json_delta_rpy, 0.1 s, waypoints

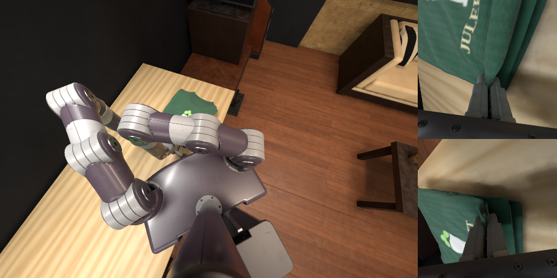R 314 -11 62, 35 -51 -79, -43 66 -61, 8. L 489 107 61, 34 -51 -79, -43 66 -62, 8. Base. Camera -8 -23 836, 32 -15 -93, -42 -91 0

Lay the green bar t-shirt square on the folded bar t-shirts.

{"right": {"position": {"x": 2.2, "y": 2.5, "z": 3.1}, "rotation": {"roll": 0.5, "pitch": 0.1, "yaw": 0.1}, "grip": 0.34}, "left": {"position": {"x": 2.2, "y": 2.9, "z": 2.0}, "rotation": {"roll": 0.5, "pitch": 0.3, "yaw": 0.2}, "grip": 0.34}, "base": {"forward": -0.2, "left": 0.2, "turn_left": 0.0}}
